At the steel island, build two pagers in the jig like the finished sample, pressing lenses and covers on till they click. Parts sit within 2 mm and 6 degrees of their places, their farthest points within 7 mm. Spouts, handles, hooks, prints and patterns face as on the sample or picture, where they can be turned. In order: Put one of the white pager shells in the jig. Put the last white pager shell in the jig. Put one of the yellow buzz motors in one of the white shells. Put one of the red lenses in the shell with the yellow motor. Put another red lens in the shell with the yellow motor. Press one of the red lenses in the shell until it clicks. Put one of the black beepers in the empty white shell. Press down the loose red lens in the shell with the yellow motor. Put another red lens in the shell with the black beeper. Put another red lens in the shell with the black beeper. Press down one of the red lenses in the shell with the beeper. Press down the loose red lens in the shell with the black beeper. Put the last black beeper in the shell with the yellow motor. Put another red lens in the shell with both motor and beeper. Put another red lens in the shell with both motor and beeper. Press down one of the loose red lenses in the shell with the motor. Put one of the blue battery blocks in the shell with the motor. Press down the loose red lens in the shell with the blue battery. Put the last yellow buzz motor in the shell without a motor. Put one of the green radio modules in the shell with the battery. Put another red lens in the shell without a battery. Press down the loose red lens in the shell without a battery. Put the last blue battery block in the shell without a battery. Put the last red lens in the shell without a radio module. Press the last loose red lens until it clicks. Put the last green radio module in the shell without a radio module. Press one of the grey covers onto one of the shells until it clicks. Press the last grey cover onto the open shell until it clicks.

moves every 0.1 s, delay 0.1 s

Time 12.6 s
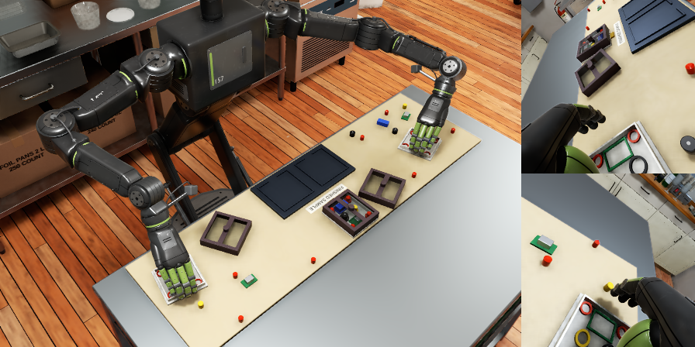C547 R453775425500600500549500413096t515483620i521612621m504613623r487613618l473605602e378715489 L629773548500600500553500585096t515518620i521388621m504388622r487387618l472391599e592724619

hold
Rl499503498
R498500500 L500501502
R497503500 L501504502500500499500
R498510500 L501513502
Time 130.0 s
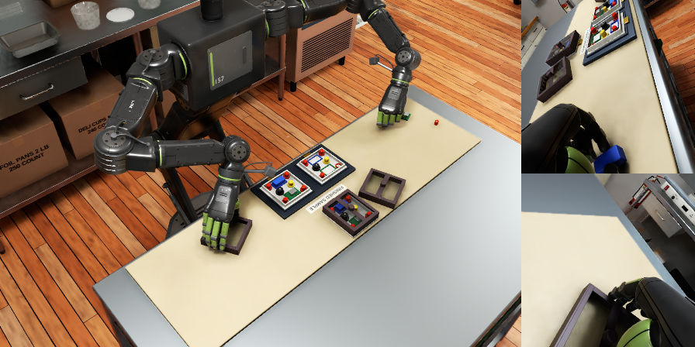C547 R481778460500600500466500406096t514487622i522606624m505606625r487605621l472600605e416715471 L606783574501600500545500589006t518469606i519440607m507456571r490460563l479460557e584711656

L498495500m500500497r500500497l500500498
L496490499500498500500t499498499m500500497l500499498
L490487494501495499500
Rt500509503m499498501r500497501 L481487487501490499500m500500497r500499498l500499498
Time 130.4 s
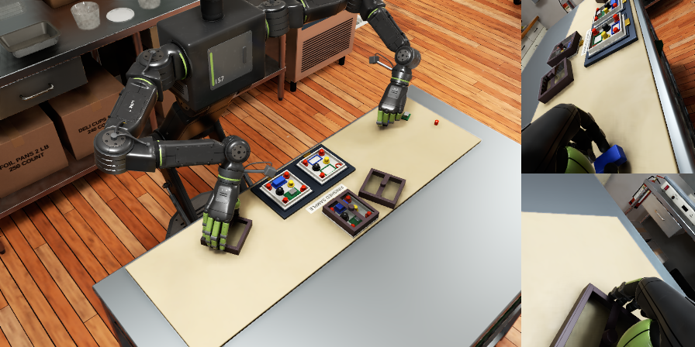C547 R481778460500600500466500406096t514487622i522606624m505606625r487605621l472600605e416715471 L605781574501600500544500590006t518468607i518440608m507456567r490460560l479460554e584711657

L474488482502486498500
L470490479502484498500
L468491477502483498500r499498499
L467492476502482498500
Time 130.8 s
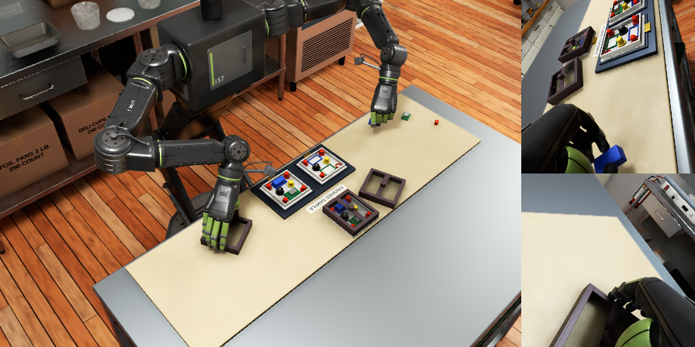C547 R481778460500600500466500406096t515487623i522606624m504606626r487605621l472600605e416715471 L596776566503600503526496596006t518468607i518440608m507456564r490459558l478459552e583710658

R499500500500500500500 L467493476502482498500e509491479
L468494477502482499500e510488474
Re501499500 L469495477502481499500
L469496478503481499500
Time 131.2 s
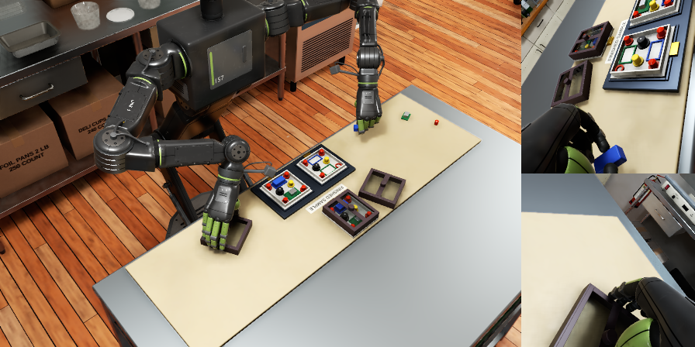C547 R481778459500600501466501406096t515487623i522606624m504606626r487605621l472600605e416715471 L582773555504600507500493600006t518468607i518440608m507456564r490457557l478459552e587706650

L469495476503482499500
L469497476503482499500
L469496477502482499500
Ri499497501r501498501 L469496477502482500500
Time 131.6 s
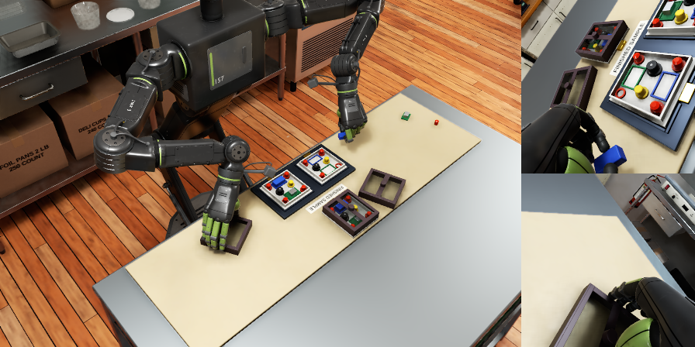C547 R481778459500600501466501406096t515487623i522606624m504606626r487605621l472600605e416714471 L568772545503599513473489596006t518468607i518440608m507456564r490457557l478459552e592701630

L469497477503481500500
L470498477503481500500
L471501478502483500500
Rr500499500 L474505480502485501500
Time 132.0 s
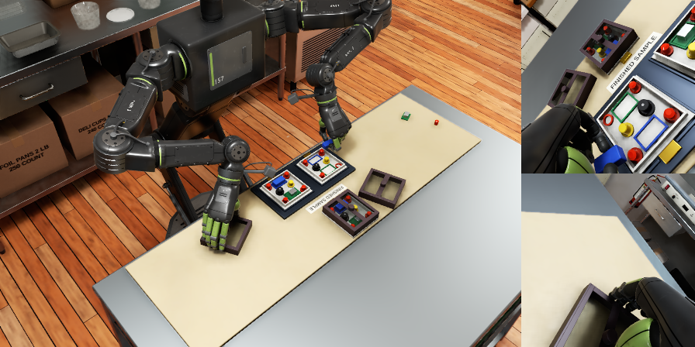C547 R481778459500600501466501406096t515487623i521606624m504606626r488605622l472600605e416714471 L554771534499599517448485584006t518468607i518440608m507456564r490457557l478459552e590699604

L480509486502489501500e487502463
L489510493501493500500
L496508498
hold
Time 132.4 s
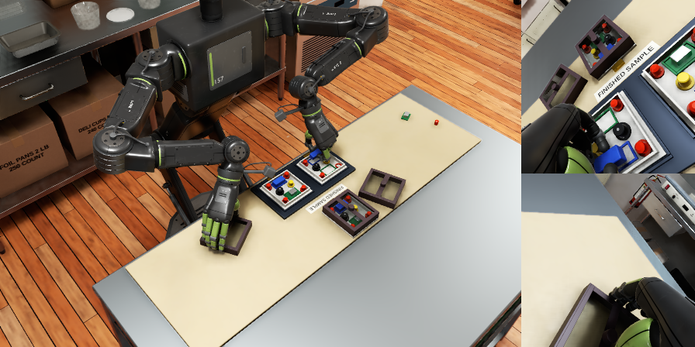C547 R481778459500600501466501406096t515487623i521606624m504606626r488606621l472600605e416714471 L545775527495598519434482573006t518468607i518440608m507456564r490457557l478459552e585700588

hold
hold
L500499501
hold
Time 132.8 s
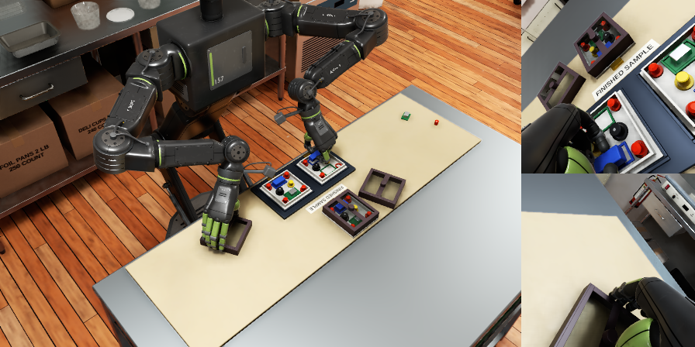C547 R481778459500600501466501406096t515487623i521606624m504606626r488606621l472600605e416714471 L545776527495598519434482573006t518468607i518440608m507456564r490457557l478459552e585701587

hold
L501500502
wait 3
L500501501
L499503501500501501500
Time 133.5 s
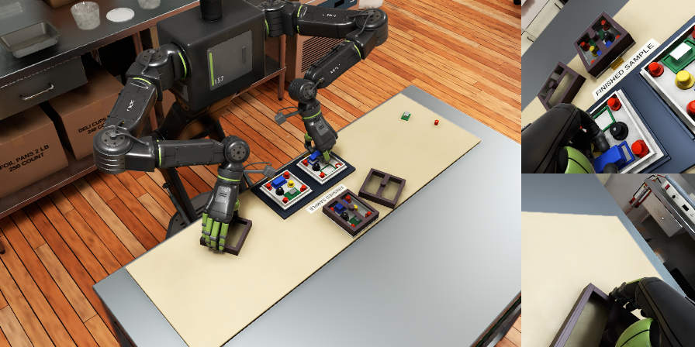C547 R481778459500600501466501406096t515487623i521606624m504606626r488606621l472600605e416714471 L545776527495598519434482573006t518468607i518440608m507456564r490457557l478459552e585701587

L498502500
L498500499499500501500
L499500499496499503500
L501501501494499506500
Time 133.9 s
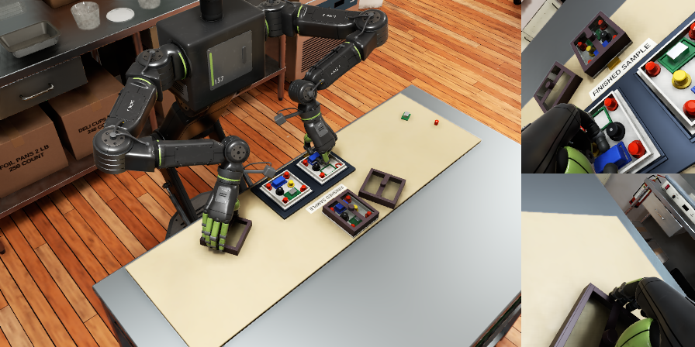C547 R481778459500600501466501406096t515487623i521606624m504606626r488606621l472600605e416714471 L544777527494598519435482574006t518468607i518440608m507456564r490457557l478459552e585702587

L502500501496500505500
L502500500497500501500
Rt499508502i500496502m501498500r500497501 L501500501494500495500
L499500503490500491500
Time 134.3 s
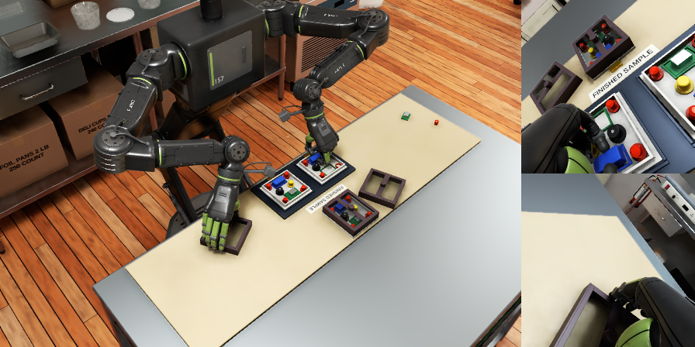C547 R481778459500600501466501406096t515487623i521606624m504606626r488606621l472600605e416714471 L545778526488599512435483574006t518468607i518440608m507456564r490457557l478459552e587704592

L499500503492500494500
hold
L500499501
hold
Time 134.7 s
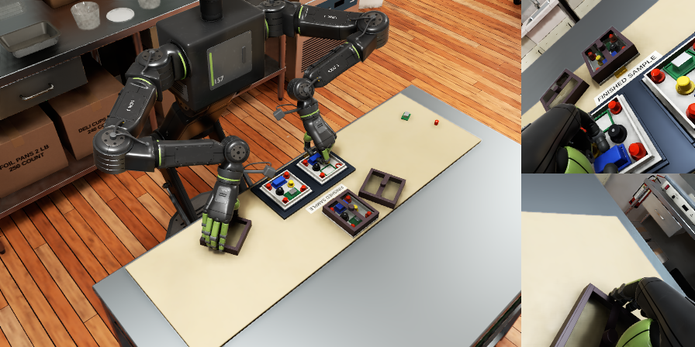C547 R481778459500600501466500406096t514487623i521606624m504606625r488606622l472600605e416714471 L545778527497600503434496575006t518468607i518440608m507456564r490457557l478459552e587705592

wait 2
L500500501t499499499i500503499
Rt501508502m500498500r500498500 Lt499500500i500501500
L500501501t500502500i500498500
Lt500505500i499496500
L500499501i499495500
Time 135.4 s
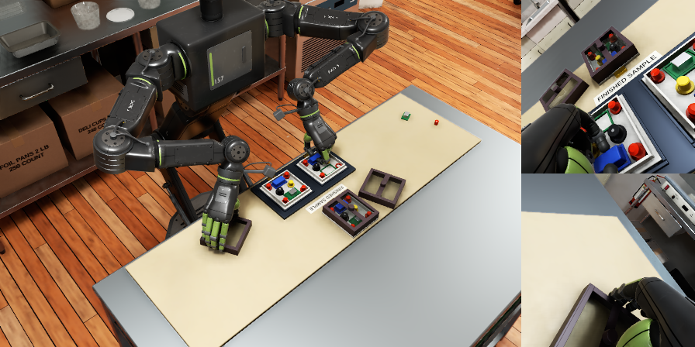C547 R481778459500600500466500406096t515487623i521606624m504606625r487605621l472600605e416714471 L545778526497600503434496575007t517469607i518439608m507456564r490457557l478459552e587706591

L500497502t500504501
L502493503t500503501
L506489504t500499500i500499499m500500503r500501502l500500502e502489508
L517488508m500500506r500502504
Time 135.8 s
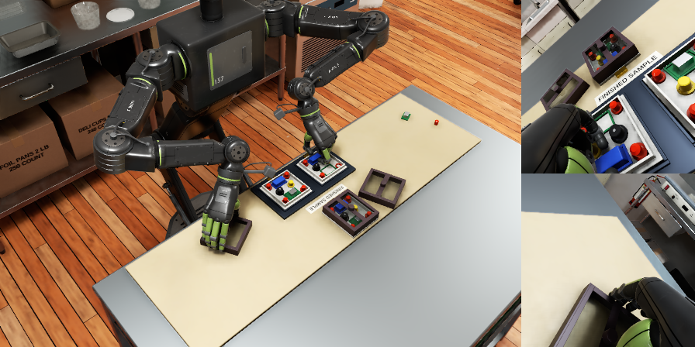C547 R481778459500600500466500406096t515487623i521606624m504606625r487605621l472600605e416714471 L546777527497600503434496575014t517474607i517434608m507456564r490457557l478459552e587705592

L528490514m500500506r500501503l501502505
L538494519m500500506r501503504l500501503
L545496522m500500504r501502503l500500503
L547497523499500499500m500500503r500501503l500500503e505500553
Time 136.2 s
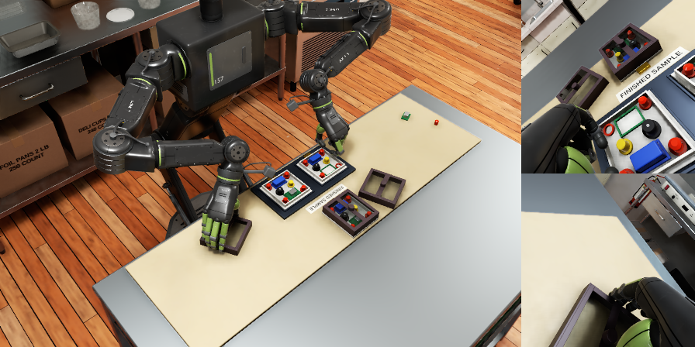C547 R481778459500600500466500406096t515487623i521606624m504606625r487605621l472600605e416714471 L557773532497600503434496575012t517472607i517434608m507456571r490459561l478461556e591702606

L547497522l501500502
L546497521r500499503l501501502
L547498521r500500502
L547499521m500500501r500499501
